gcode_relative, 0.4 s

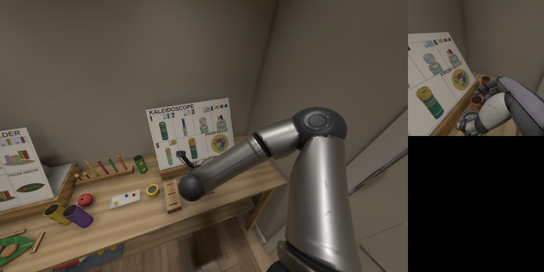R 473 -140 213, 77 9 -63, 11 -99 -1, 37, tips 13 5 104, 13 73 106, 5 37 63, -9 34 55. Base. Head -19 39. Camera 131 -29 639, 73 -25 -63, -32 -95 0

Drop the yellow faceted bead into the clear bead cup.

G91 G1 X0.6 Y0.0 Z4.1 A0.0 B0.0 C0.0 S37.1
